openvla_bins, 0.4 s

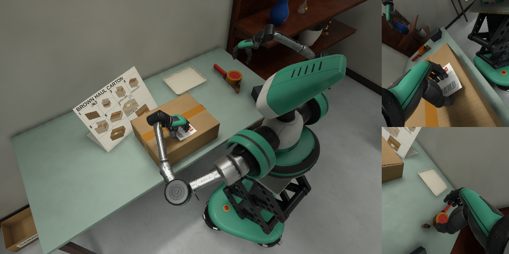R 289 -391 1302, -2 59 80, -84 -45 31, 62, tips 15 8 124, 21 85 125, 4 85 125, -12 86 122, -27 88 109. L -52 29 1160, 3 57 82, -80 50 -32, 52, tips 15 -9 123, 21 -76 125, 4 -77 125, -12 -75 121, -28 -78 109. Base. Camera 1104, 1 -60 -80

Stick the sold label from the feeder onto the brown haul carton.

128 128 128 128 128 128 166 128 128 128 128 128 128 128 128 128 128 128 128 128 128 128 128 130 131 110 109 142 146 128 125 129 128 126 128 128 126 128 128 125 128 128 125 128 128 128 128
